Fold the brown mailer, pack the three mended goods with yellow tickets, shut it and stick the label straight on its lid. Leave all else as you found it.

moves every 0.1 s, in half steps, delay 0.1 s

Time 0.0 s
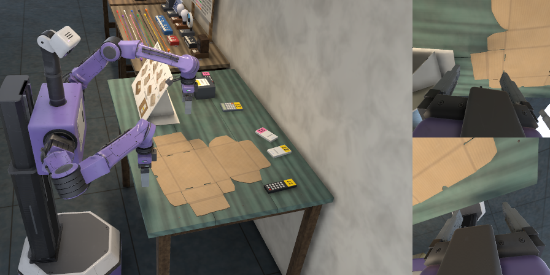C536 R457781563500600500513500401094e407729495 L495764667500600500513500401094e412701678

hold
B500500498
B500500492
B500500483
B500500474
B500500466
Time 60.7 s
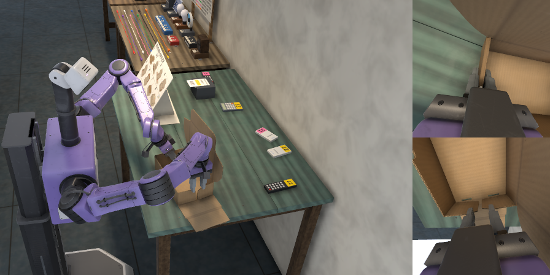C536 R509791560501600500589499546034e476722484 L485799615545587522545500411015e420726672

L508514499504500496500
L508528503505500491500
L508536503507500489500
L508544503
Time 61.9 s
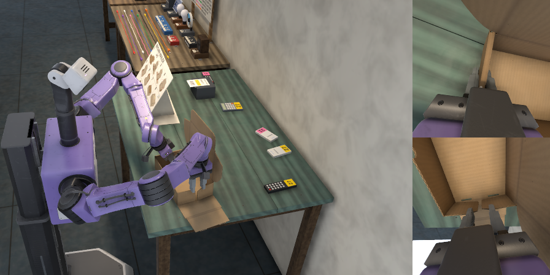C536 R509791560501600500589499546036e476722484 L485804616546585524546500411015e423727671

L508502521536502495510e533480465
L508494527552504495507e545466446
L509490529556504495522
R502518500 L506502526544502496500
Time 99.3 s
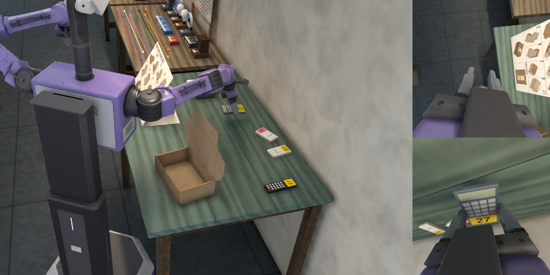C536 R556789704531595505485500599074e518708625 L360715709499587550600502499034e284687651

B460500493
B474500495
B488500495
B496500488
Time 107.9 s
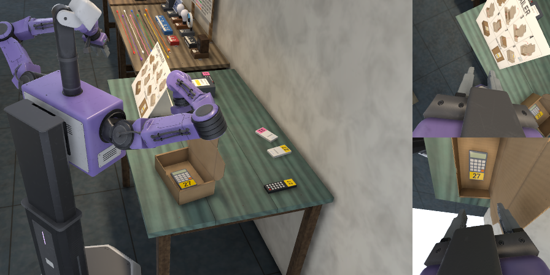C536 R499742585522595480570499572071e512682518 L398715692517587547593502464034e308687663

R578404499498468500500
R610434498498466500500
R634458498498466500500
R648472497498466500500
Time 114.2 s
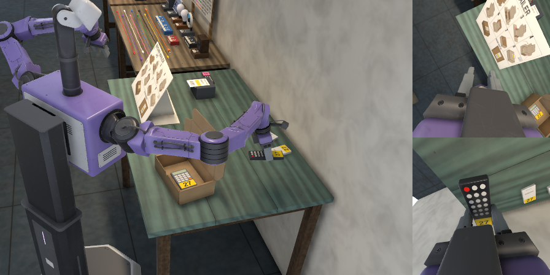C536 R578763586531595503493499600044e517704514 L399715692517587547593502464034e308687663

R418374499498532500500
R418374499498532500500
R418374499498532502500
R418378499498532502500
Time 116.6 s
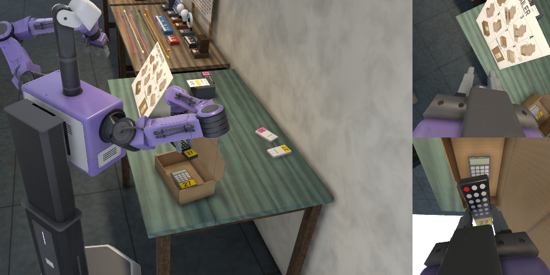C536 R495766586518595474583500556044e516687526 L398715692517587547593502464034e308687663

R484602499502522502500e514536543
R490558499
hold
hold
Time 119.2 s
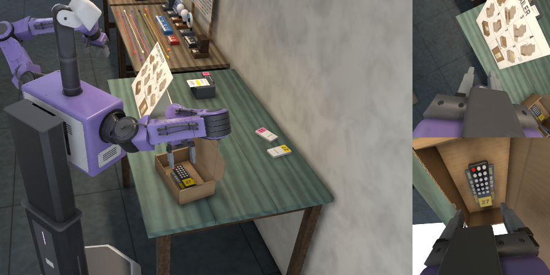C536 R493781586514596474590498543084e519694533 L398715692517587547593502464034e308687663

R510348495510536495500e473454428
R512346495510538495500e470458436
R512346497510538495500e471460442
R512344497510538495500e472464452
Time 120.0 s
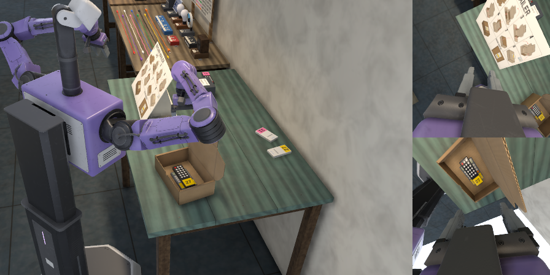C536 R497733585510598482599490504084e511682514 L398715692517587547593501464034e308687663

R608454476511538493500e505552463
R634484472512540495500e507564463
R648498469512538495500
R652504466512538495500
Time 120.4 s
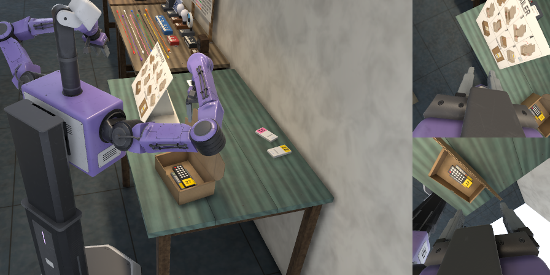C536 R513725581510599487598488482084e512690508 L398715692517587547593501464034e308687663

R652508466509538493500
R652506466509538493500
R654508466509540493500
R654508466511538493500
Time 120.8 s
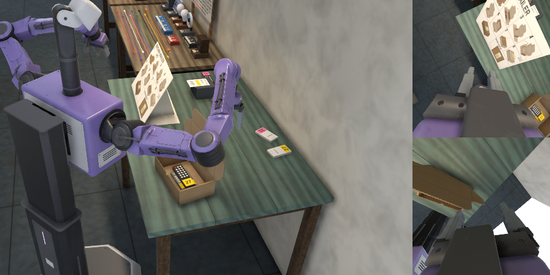C536 R537726576510599491592487462084e512697504 L398715692517587547593501464034e308687663

R654508466511538491500
R654508466511538491500
R654506466511538491500
R652510466513538491500
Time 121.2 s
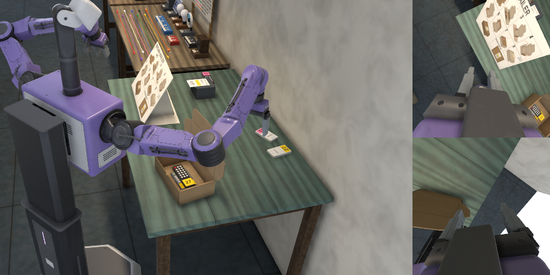C536 R561727571511599495581488443084e513698505 L399715692517587547593502464034e308687663

R644518469513538491500
R618548473513538491500
R591580480511538491500
R561614486511538491500
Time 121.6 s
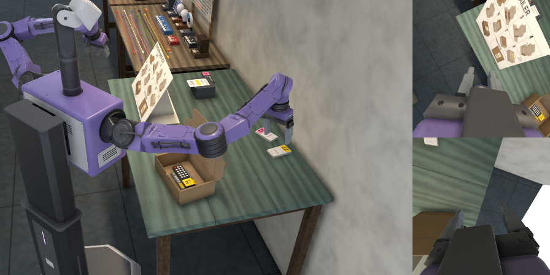C536 R582731567513599499567490426084e515694511 L399715692517587547593502464034e308687663

R543634490511538491500
R532648493513538491500
R528652493513538493500
R526654494513538493500
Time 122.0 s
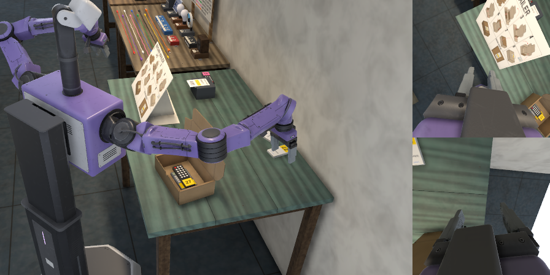C536 R590752565518598502550492414084e516699511 L399715692517587547593502464034e308687663

R526654494513538493500
R524654494513538493500e509528515
R522646494513536493500e512528523
R516608495509526493500
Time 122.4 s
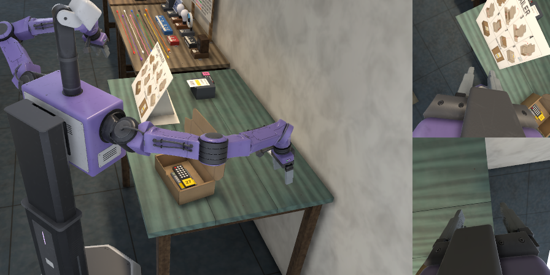C536 R594776564521598504531497405084e517704512 L399715692517587547593502464034e308687663

R510562495506516495500
hold
hold
hold
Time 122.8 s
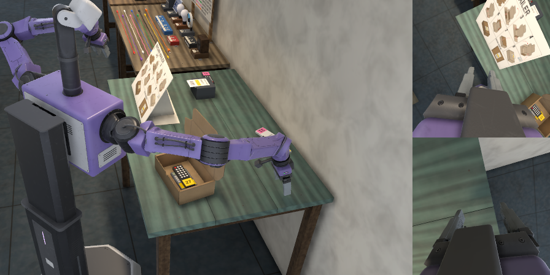C536 R595787564523597505522500402084e518706514 L399715692517587547593502464034e308687663

hold
B504500503
B515500512
B530501524
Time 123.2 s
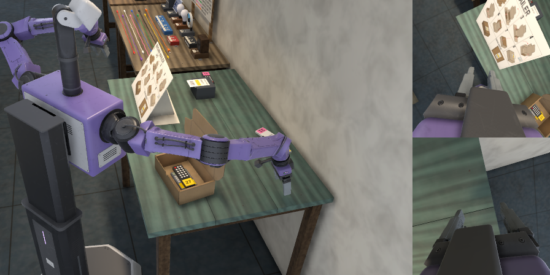C536 R596786565524597506522500402084e518706515 L398715692517586547594502465034e308687663

R503502510 B545501536
L503508514 B556502543
B561503547
R501500506 B559503548
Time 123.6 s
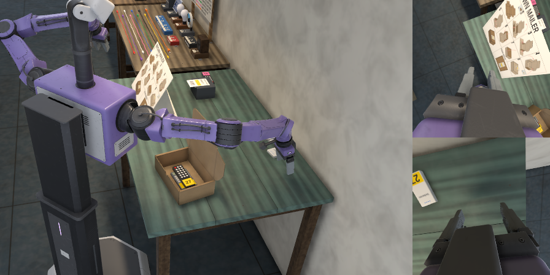C536 R604787602523597508532500405084e530706540 L395715708511587549597502474034e308687669

B553502541
B542501531
R497498492 B527501520
hold
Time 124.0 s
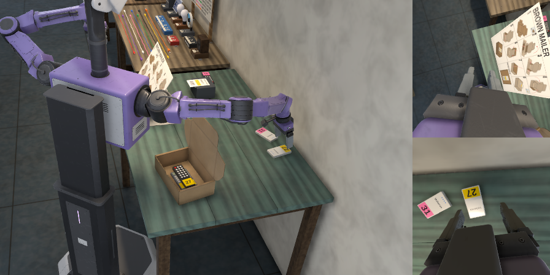C536 R609787643522597510542500409084e543706575 L389715726506587549599502485034e307687677

R499498488 L499494490
L499494488
R499496494
hold
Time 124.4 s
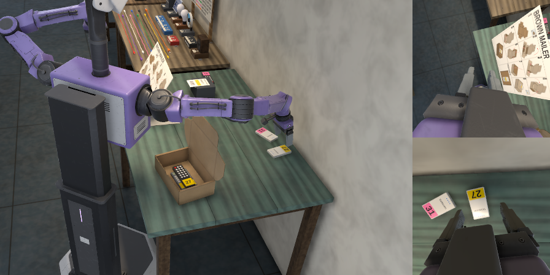C536 R609786644522597511542500409084e545706579 L389714725506586550599502486034e307687678

hold
hold
hold
R497534506500496500500
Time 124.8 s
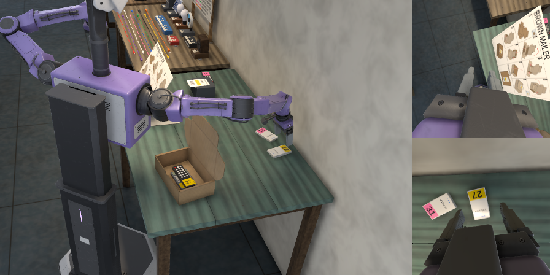C536 R609787645522597510543500410084e545706579 L389715726506587550599502486034e307687678

R495570516500492500500
R494594519500490500500
R497594514
R499578506
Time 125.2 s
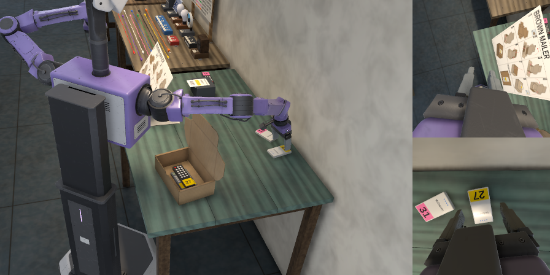C536 R608796647521597511546500411084e545707584 L389715726506587550599502486034e307687678

R498560502
R498538500
hold
hold
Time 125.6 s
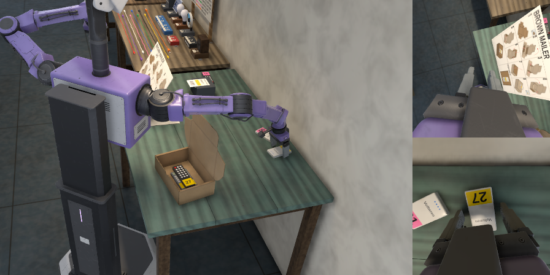C536 R608806647521597511547500412084e545710590 L389715726506587550599502486034e307687678

hold
hold
R500500500500500500492
hold
R500500500500500500492
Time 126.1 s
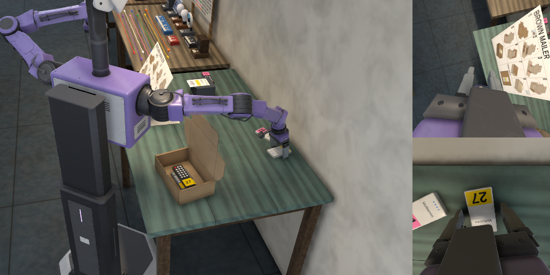C536 R608806647521597512547500412077e545711590 L389715726506587550599502486034e307687678

hold
R500498498500500500492
hold
R500500500500500500492
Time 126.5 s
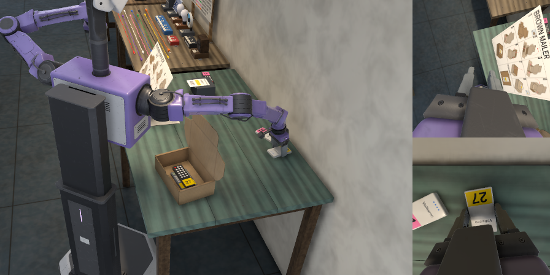C536 R608806647521597512547500412061e545711590 L389715726506587550599502486034e307687678

R500500500
R500500500500500500492
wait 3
R498472502
R495440507500498500500
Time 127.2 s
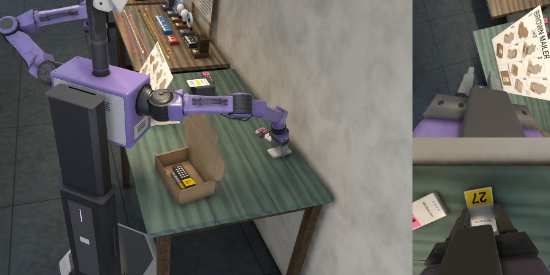C536 R608806647521597512547500412058e545711590 L389715726506587550599502486034e307687678

R484406518500482500500e500474452
R468386529500466500500
R455376540500450500500
R448372549500444500500
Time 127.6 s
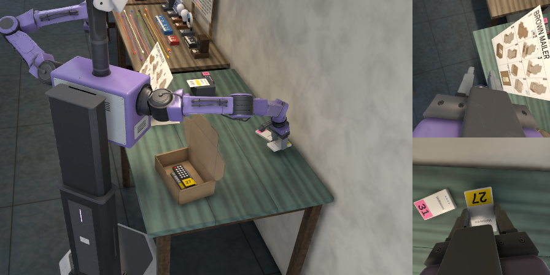C536 R606795649520597513553500415058e545707584 L389715726506587550599502486034e307686678

R444372551500440500500
R445370553500440500500
R445370553500440500500
R445370553498440500500
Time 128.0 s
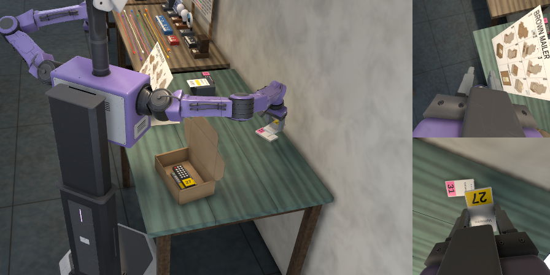C536 R598775657516597519576500436058e544704578 L389715726506587550599502486034e307686678

R443370553498440500500
R443370553498438500500
R443370553500438500500e495464531
R443370553500438500500
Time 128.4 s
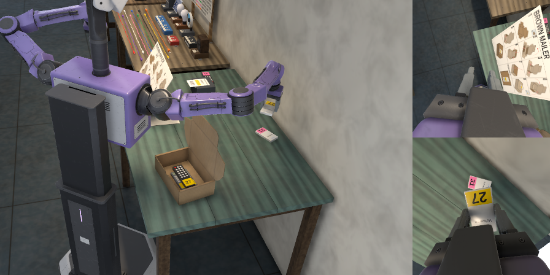C536 R589755665509597523593500463058e544699579 L389715726506587550599502486034e307686678

R443370553500440500500
R443370553500440500500
R442372551500440500500
R436378550500440500500
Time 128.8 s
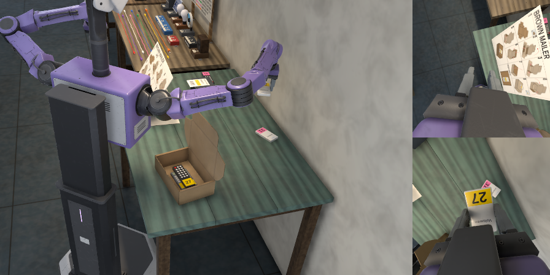C536 R581734674501597524600500496058e542692586 L389715726506587550599502486034e307687678

R422400545500440500500
R403426539500440500500e485470531
R382458529500440500500e493486513
R365480522500440500500e498496502
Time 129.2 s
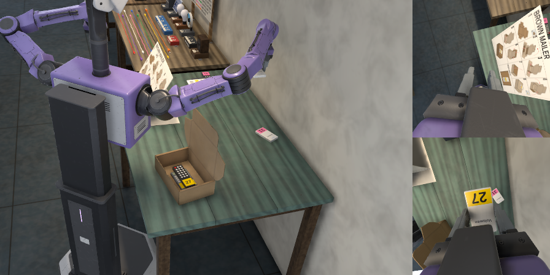C536 R569717681493597523596500529058e539684594 L389715726506587550599502486034e307687678

R357494519500440502500
R353498517500440502500
R353500517500440502500
R351500517500442500500
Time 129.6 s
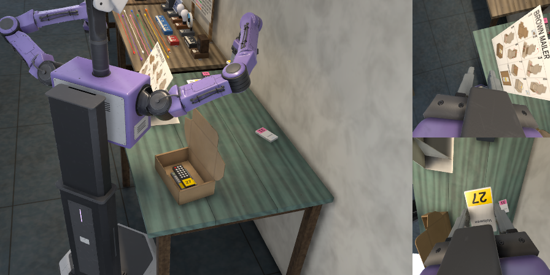C536 R547715685486597520581499559058e538683594 L389715726506587550599502486034e307687678

R351500517500442500500e491488531
R351500517498442500500
R351500517498440502500
R359502517500442502500
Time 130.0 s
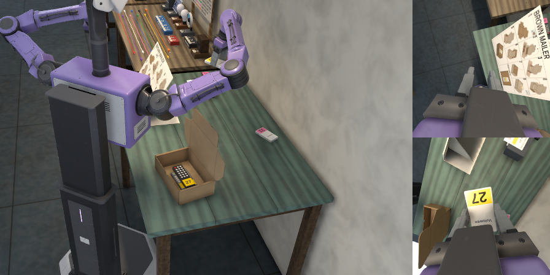C536 R524715688481597514558499581058e537681598 L389715726506587550599502486034e307687678

R397502513500458502500
R442500507
hold
hold
